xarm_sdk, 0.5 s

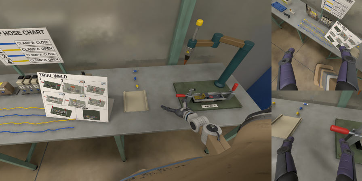R 374 -464 944, 83 -18 -52, -20 -98 0, 126, tips 0 -74 146, 0 74 147. L 325 446 1421, 68 0 -73, 20 -96 18, 126, tips 0 75 146, 0 -74 147. Base. Head -28 50. Camera 79 -35 1627, 57 -30 -77, -47 -88 0
right.set_servo_cartesian([374.3, -463.5, 944.3, 179.7, -58.5, -11.5])
right.set_gripper_position(850)
right.move_thumb(0.0, -74.3, 145.8)
right.move_index(0.0, 74.3, 146.9)
left.set_servo_cartesian([324.7, 445.7, 1420.7, 166.5, -41.1, 20.4])
left.set_gripper_position(850)
left.move_thumb(0.0, 74.6, 146.0)
left.move_index(0.0, -74.1, 146.5)
base.move(0.0, 0.0, 0.0)
head.move(-28.0, 49.9)

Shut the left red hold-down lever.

right.set_servo_cartesian([427.0, -471.1, 930.3, 180.1, -57.9, -11.4])
right.move_thumb(0.0, -74.6, 146.2)
left.set_servo_cartesian([325.6, 445.0, 1420.7, 166.6, -41.1, 20.4])
base.move(0.0, 0.3, 0.0)
head.move(-27.9, 49.9)
